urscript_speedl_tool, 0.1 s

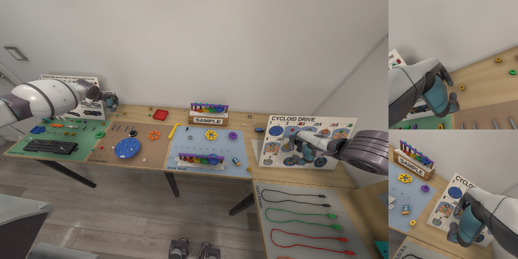R 425 495 278, 0 100 0, 14 0 99, 11, tips 24 36 133, 26 80 135, 9 54 93. L -552 605 709, 1 100 -1, 14 -1 -99, 10, tips 24 -36 133, 26 -80 136, 8 -54 93. Base. Head 9 50. Camera 708, 0 76 64, 100 0 0

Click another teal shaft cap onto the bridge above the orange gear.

speedl(in_tool([0.000, 0.000, 0.000, 0.00, 0.00, 0.00]), a=5) # right
rq_move(232) # right
set_thumb([0.000, 0.000, 0.000]) # right
set_index([0.000, 0.000, 0.000]) # right
set_middle([0.000, 0.000, 0.000]) # right
speedl(in_tool([-0.092, -0.083, 0.071, -0.08, 0.01, -0.13]), a=5) # left
rq_move(233) # left
set_thumb([0.000, 0.000, 0.000]) # left
set_index([0.000, 0.000, 0.000]) # left
set_middle([0.000, 0.000, 0.000]) # left
set_base([0.000, 0.000, 0.00])
set_head([0.00, 0.00])
